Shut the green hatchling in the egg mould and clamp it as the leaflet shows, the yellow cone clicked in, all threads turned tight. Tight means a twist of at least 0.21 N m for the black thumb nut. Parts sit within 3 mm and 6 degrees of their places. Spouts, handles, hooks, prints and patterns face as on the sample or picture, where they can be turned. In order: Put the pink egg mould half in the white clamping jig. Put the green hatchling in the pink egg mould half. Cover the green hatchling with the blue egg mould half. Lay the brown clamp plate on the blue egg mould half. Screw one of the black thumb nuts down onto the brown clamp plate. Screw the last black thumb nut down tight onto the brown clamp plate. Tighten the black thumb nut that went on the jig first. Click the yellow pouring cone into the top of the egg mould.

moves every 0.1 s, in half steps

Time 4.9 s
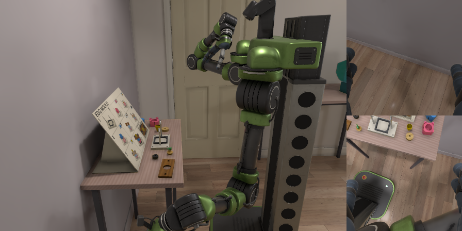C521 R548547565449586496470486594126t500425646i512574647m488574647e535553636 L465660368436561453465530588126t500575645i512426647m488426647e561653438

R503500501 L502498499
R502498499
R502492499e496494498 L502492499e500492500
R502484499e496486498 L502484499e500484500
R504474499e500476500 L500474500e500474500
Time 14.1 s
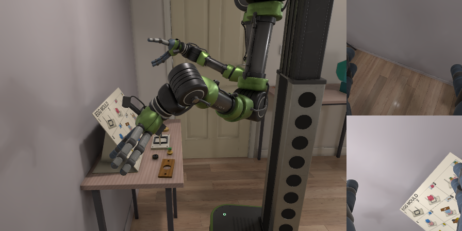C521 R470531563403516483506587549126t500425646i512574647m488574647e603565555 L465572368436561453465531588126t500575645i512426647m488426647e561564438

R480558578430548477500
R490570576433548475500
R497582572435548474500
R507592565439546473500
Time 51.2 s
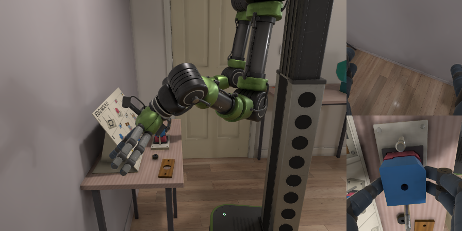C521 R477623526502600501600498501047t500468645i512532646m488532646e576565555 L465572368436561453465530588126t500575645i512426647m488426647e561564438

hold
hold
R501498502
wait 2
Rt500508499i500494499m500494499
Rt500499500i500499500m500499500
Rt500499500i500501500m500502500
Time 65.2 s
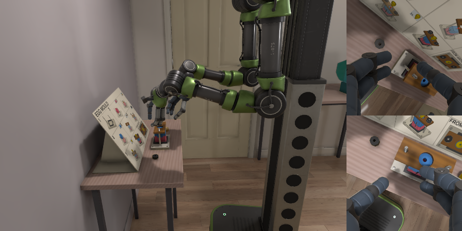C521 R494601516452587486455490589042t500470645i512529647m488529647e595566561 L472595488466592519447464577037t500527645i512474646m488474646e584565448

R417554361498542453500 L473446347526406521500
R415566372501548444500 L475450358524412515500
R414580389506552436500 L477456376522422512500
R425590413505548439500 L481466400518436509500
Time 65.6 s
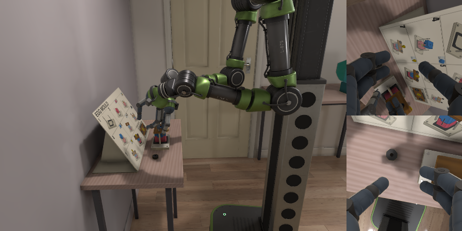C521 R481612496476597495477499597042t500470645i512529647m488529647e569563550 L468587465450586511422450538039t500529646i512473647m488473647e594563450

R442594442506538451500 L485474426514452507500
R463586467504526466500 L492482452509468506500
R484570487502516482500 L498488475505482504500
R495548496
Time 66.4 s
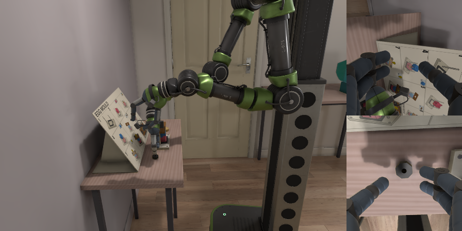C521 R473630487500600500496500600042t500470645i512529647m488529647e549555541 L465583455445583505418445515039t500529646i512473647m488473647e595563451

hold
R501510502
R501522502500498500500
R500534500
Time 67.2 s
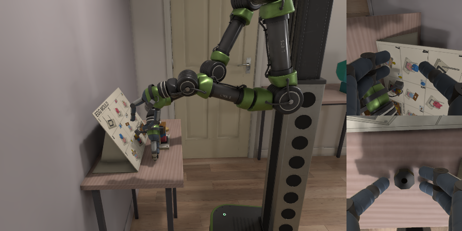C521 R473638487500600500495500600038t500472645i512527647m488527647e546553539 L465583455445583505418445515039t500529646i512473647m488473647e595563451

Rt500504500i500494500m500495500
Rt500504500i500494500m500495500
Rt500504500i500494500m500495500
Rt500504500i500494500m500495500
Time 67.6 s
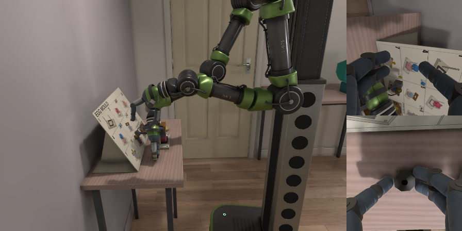C521 R473638487500600500495500600027t500477645i512520647m488521647e546553539 L465583455445583505418445515039t500529646i512473647m488473647e595563451

Rt500504500i500494500m500495500
Rt500504500i500494499m500495500
Rt500499500i500499499m500495500
Rt500503499i500496499m500498499
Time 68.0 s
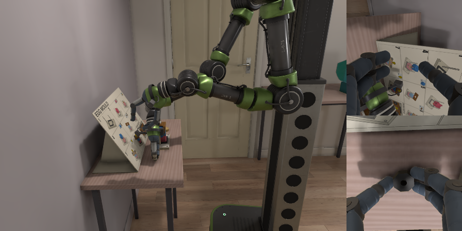C521 R473638487500600500495500600023t500477646i512517647m488517647e546553539 L465583455445583505418445515039t500529646i512473647m488473647e595563451

Rt500509497i500493498m500495498
R501496502t500511497i500492498 L503494501
R501484502m500494498e497482499 L503484501e500484500
R501464502i500492497e498464501 L503466501e498466501
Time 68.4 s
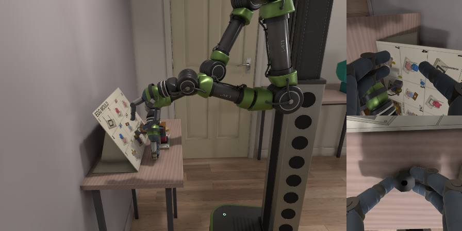C521 R473637487500600500495500600021t500479645i512516647m488518647e546553539 L465582454445583505418445515039t500529646i512473647m488473647e595563451

R503444501e500450500 L501446502e497450499
R503432501e504446502 L504432502e496444501
R503432501e504446502 L504430502e496444501
R501438502e500444500 L504438502e497446499
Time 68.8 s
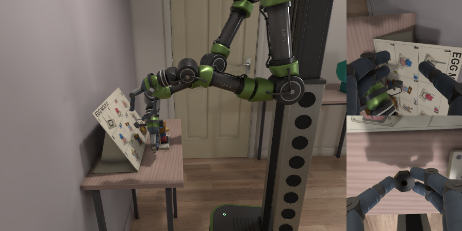C521 R473627487500600500495500600021t500479645i512516647m488518647e547545540 L465572455445583505418445515039t500529646i512473647m488473647e595555451

R501442502e498444501 L501442502e497446499
R501444502e497444499 L501446502e497446499
R503448501t500509497i500491497m500492497e497442499 L501448502e500446500
R503462501e493444497 L503460501e502448499
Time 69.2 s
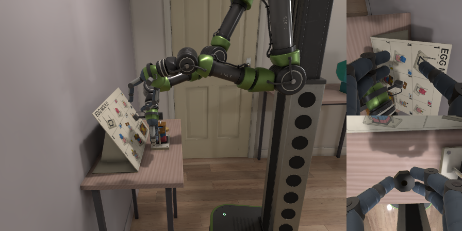C521 R473619487500600500495500600020t500479645i512516647m488517646e547536540 L465564455445583505418445515039t500529646i512473647m488473647e595546451

R503478501t500510497
hold
hold
L501498502
hold
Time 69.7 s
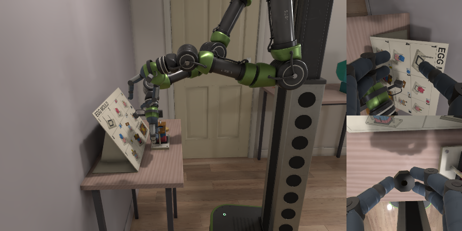C521 R473617487500600500495500600020t500479645i512516647m488517646e546531539 L465562454445583505418445515039t500529646i512473647m488473647e596542451

hold
R502496503500490500500
R503494508500478500500
R501490512501456502500
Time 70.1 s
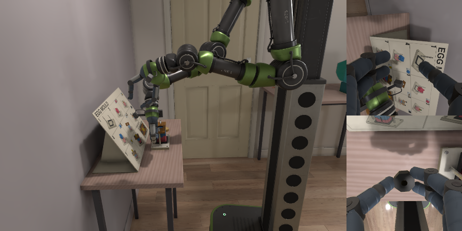C521 R473617488500600501491499600020t500479645i512516647m488517646e545531539 L465562455445583505418445515039t500529646i512473647m488473647e595542451

R501486516502438503500
R501482519502418503500
R500482522502406503500
R501482523502398503500
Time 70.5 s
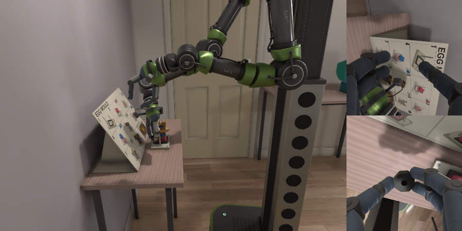C521 R473615490497600501453498588020t500479645i512516647m488517646e540527538 L465562455445583505418445515039t500529646i512473647m488473647e595542451

R501480523502394503500t500511496i500490496m500492497
R504480524502392503500t500512496i500489496m500491497
R504480524499392503500
R504482524499394503500
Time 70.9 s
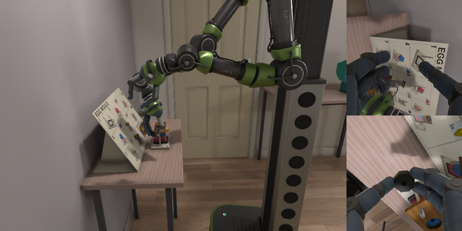C521 R472612494494600500412495547020t500480645i512516647m488517646e533521535 L465562455445583505418445515039t500529646i512473647m488473647e595542451

R504482524499394503500
R504484524501394502500
R504482524501392502500
R506484523501392502500
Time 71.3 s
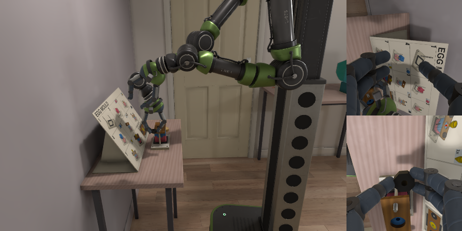C521 R472610498494600496401494490020t500480645i512516647m488517646e530518532 L465562455445583505418445515039t500529646i512473647m488473647e595542451

R506484523501392502500
R506486523500394500500
R507486524500394500500
R506488523500394500500
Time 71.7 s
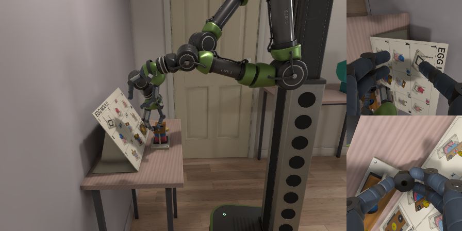C521 R473608501497600493424493436020t500480645i512516647m488517646e533520531 L465562454445583505418445515039t500529646i512473647m488473647e595542451

R507488522501392502500
R508488523501392502500
R508490523503392501500
R510490522504394502500
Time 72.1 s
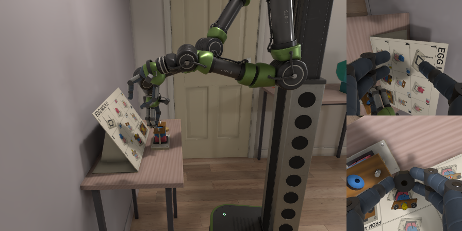C521 R473606504501600492473492404020t500480645i512516647m488517646e541527533 L465562454445583505418445515039t500529646i512473647m488473647e595542451

R510490522504394502500
R510490522502394503500
R510492522502392503500
R510494522502392503500
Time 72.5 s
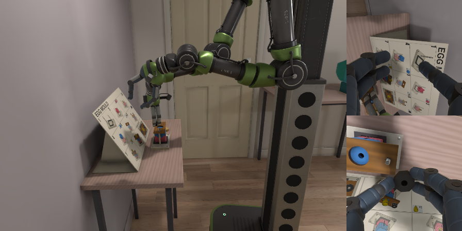C521 R474605508504600494531494405020t500480645i512516647m488517646e552534537 L465562454445583505418445515039t500529646i512473647m488473647e595542451

R510494522503392505500
R512494521503394505500
R512496521502394506500
R513500520500394507500
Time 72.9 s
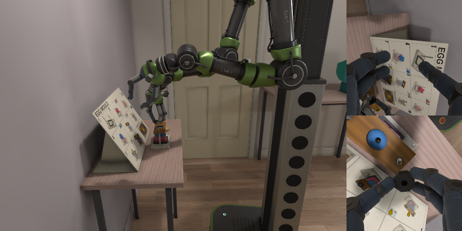C521 R476604511504600498579496439020t500480645i512516647m488517646e562539544 L465562455445583505418445515039t500529646i512473647m488473647e595542451

R512502521500394507500
R512508518500402507500
R511514517500412507500
R509522513499438506500
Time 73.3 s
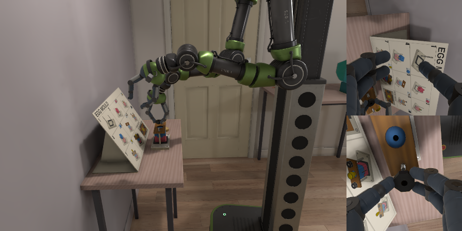C521 R477606514502600500599498490020t500480645i512516647m488517646e571542550 L465562455445583505418445515039t500529646i512473647m488473647e595542451

R506528508498462504500
R503522505499482503500
hold
hold
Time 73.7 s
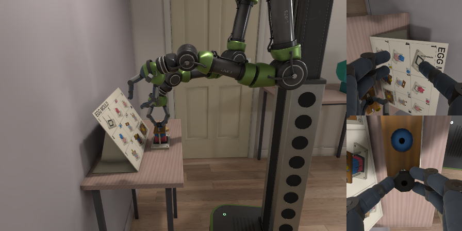C521 R478609515500600499600500507020t500480645i512516647m488517646e573543552 L465562455445583505418445515039t500529646i512473647m488473647e595542451

hold
R503500501498500501500
hold
hold
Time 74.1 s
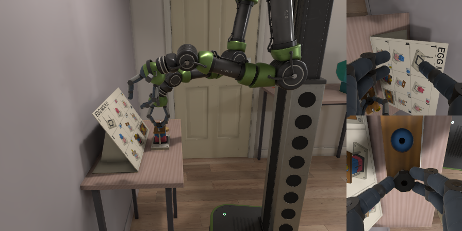C521 R478610515499600499600501507020t500480645i512516647m488517646e574543552 L465562455445583505418445515039t500529646i512473647m488473647e595542451

R501498502500500500500
R500500500
R497504499502500499500
R498510497
R499514498502500499500
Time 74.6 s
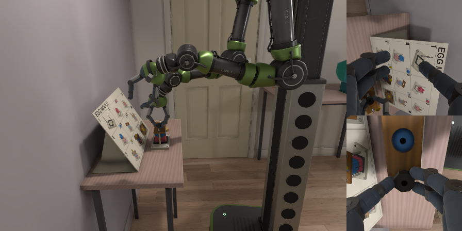C521 R477610514500600499600500507020t500480645i512516647m488517646e573543552 L465562455445583505418445515039t500529646i512473647m488473647e595542451

R502516499
R501518502
R503518501
hold
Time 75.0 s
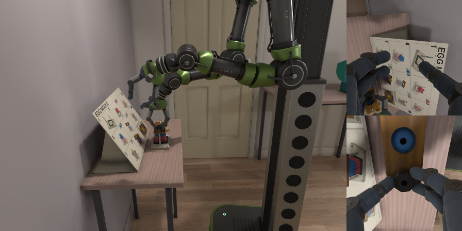C521 R477613514500600500600500508020t500480645i512516647m488517646e572542552 L465562455445583505418445515039t500529646i512473647m488473647e595542451

hold
hold
hold
hold
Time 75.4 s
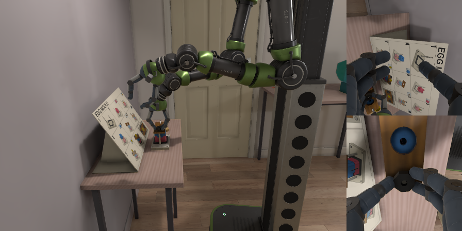C521 R477614514500600500600500508020t500479645i512515647m488517646e572542551 L465562455445583505418445515039t500529646i512473647m488473647e595542451

R503498501500540500500
R503498501500582500500
R503498501500618500500
R501498502500638500500
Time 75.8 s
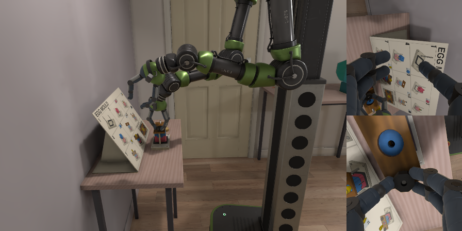C521 R477614514501600499594499466020t500479645i512515647m488517646e569542549 L465562455445583504418445515039t500529646i512473647m488473647e595542451

R501498502502648499500
R501498502503652501500
R501498502503652501500
R501498502503652501500
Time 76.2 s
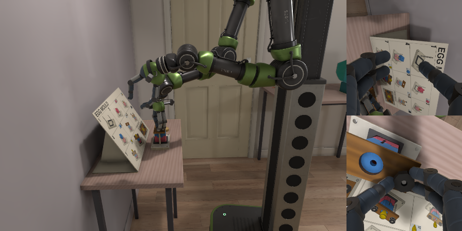C521 R477614514500600498538499408020t500479645i512515647m488517646e558537541 L465562455445583505418445515039t500529646i512473647m488473647e595542451

R501498502502652499500
R501498502502652499500
R499498503501650497500
R499498503501650497500
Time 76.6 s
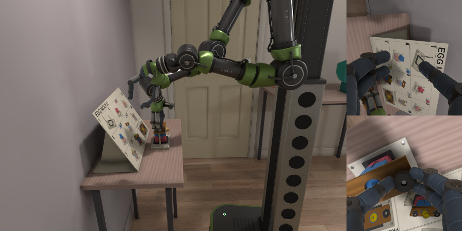C521 R477614514499600499457499410020t500479645i512515647m488517646e544529536 L465562455445583505418445515039t500529646i512473647m488473647e595542451

R501498504501652497500
R501498504499652498500
R502498503499652498500
R502498503499652498500
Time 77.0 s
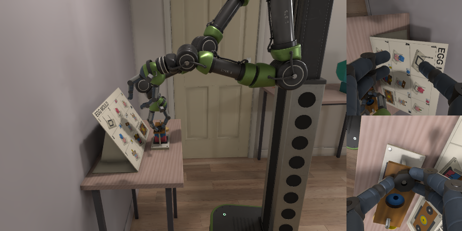C521 R477614514499600500404499471020t500479645i512515647m488517646e535524537 L465562454445583505418445515039t500529646i512473647m488473647e595542451

R502498503499652498500
R502498503497652499500
R502496503497654499500 L504498502
R502498503497654499500
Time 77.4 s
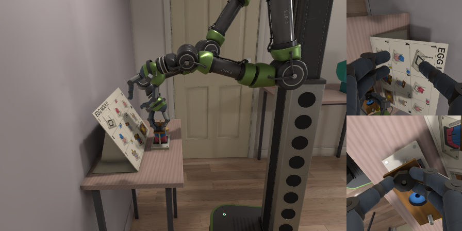C521 R477614514499600501414499551020t500479645i512515647m488517646e540529544 L465562454445583505418445515039t500529646i512473647m488473647e595542451

R502496503497654499500
R502496503496654501500
R502496503497654502500
R504496502497654502500
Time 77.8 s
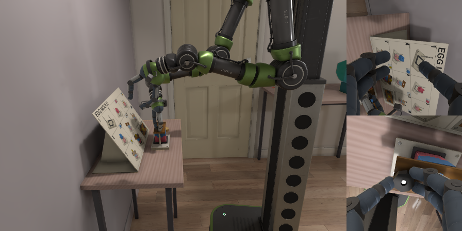C521 R477614514501600501481499598020t500479645i512515647m488517646e553537551 L465562454445583505418445515039t500529646i512473647m488473647e596542451

R504496502498654501500i500491497m500491497
R504496502499652503500
R504496502498646504500
R504496502499636506500
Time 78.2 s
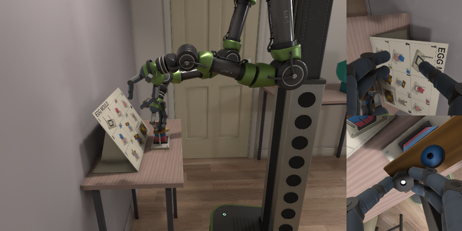C521 R477614514502600501559498581020t500478645i512514646m488516646e567541553 L465562454445583505418445515039t500529646i512473647m488473647e595542451

R503496501499618506500t500509497i500495498m500495498
R502496499498580504500t500502500i500499500m500499500
R500496500498534504500t500499500i500502500m500501500
R500496500499474503500t500498500i500503500m500503500
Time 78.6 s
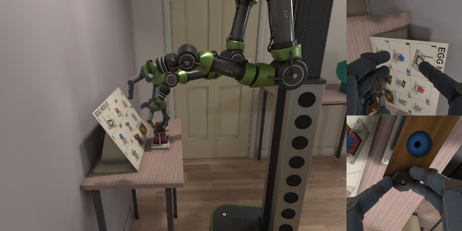C521 R477614514501600500586499550023t500476646i512516647m488517647e572542553 L465562455445583505418445515039t500529646i512473647m488473647e595542451

R500498500499426503500t500497500i500504500m500504500
R500498500499388503500t500496500i500507500m500507500
R497498499498368504500t500490500i500512500m500511500
R497496499497356502500t500490499
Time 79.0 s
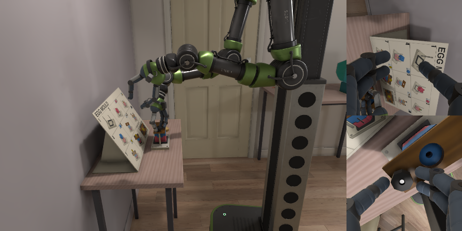C521 R478615515501600501544499590040t500469646i512525647m488526647e568542553 L465562455445583505418445515039t500529646i512473647m488473647e595542451

R497496499497350502500t500496500
R499496498497348502500t500502500
R499496498497348499500
R501496497497348499500
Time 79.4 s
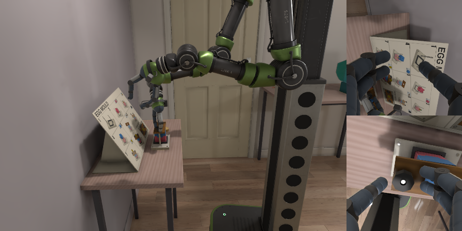C521 R477614514499600501463499593044t500468646i512529647m488529646e554537551 L465562455445583504418445515039t500529646i512473647m488473647e595542451

R502496499499348498500
R502498499499348498500
R503496501500348500500
R504496499500350500500
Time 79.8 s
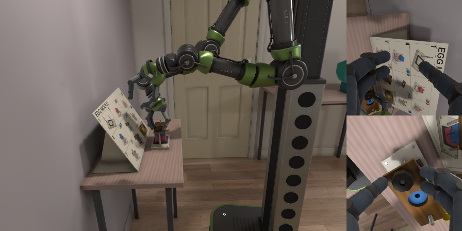C521 R477614514499600500406499535044t500469646i512529647m488529646e540529545 L465562455445583504418445515039t500529646i512473647m488473647e595542451

R504496499502350499500
R504496499502350499500
R504496499502348499500
R504498499502348499500
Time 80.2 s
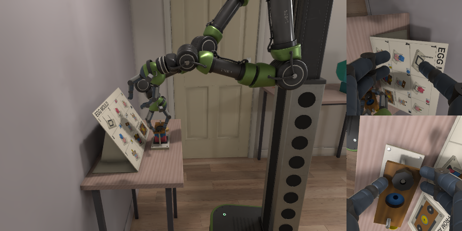C521 R477614514499600499411499454044t500469646i512529647m488529646e535524538 L465562455445583505418445515039t500529646i512473647m488473647e596542451

R504498499502348499500t500502500i500498500m500499500
R504498502502348499500t500505499i500496499m500497499
R504498502503348501500t500501500i500499500m500499500
R505498504501350502500t500506499i500495499m500496500
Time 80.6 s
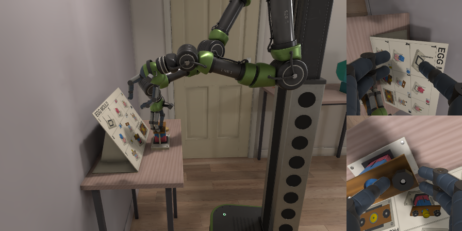C521 R477614514500600499475499403039t500472645i512527646m488528646e543529535 L465562454445583505418445515039t500529646i512473647m488473647e596542451

R505498504501350502500t500516495i500487497m500488497
R505498504501350502500t500501500i500499500m500500501
R504498502501350502500m500502501
R503496501502382503500t500494502
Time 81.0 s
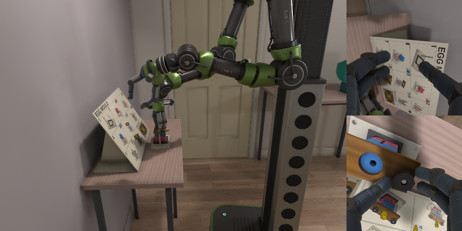C521 R477614514501600499555498416033t500474645i512524646m488525647e557537541 L465562455445583505418445515039t500529646i512473647m488473647e595542451

R501496502502426503500t500497501
hold
hold
hold
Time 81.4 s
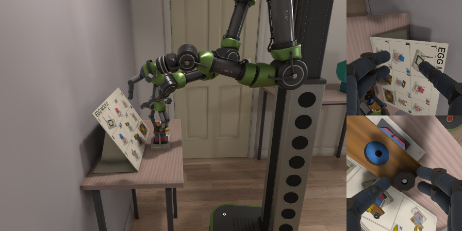C521 R477614514500600500572500431036t500473645i512525646m488526647e563539544 L465562455445583505418445515039t500529646i512473647m488473647e595542451

hold
R504500502t500505500i500496500m500495500
R504502502500502500500
R504502502500504500500t500505500i500496500m500495500
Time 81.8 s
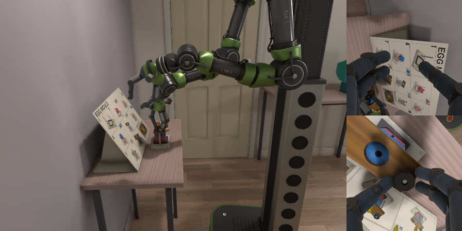C521 R477614514500600500572500430028t500477645i512522646m488522647e563539544 L465562455445583505418445515039t500529646i512473647m488473647e595542451

R503502501500512500500t500505500i500496500m500495500
R502500499500550500500t500505500i500496500m500496500
R502500499499592498500t500505498i500497499m500496499
R503500501499626498500t500516493i500489496m500488495
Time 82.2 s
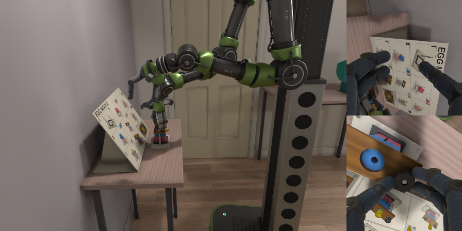C521 R477615514500600499548499412022t500479645i512518646m488518646e559538542 L465562455445583504418445515039t500529646i512473647m488473647e595542451

R503498501500642500500t500525487i500483493m500481492
R503498501502650499500t500524489m500483493
R502496499502652499500t500525488i500483493m500482493
R502496499501652497500t500525488i500481493m500481492
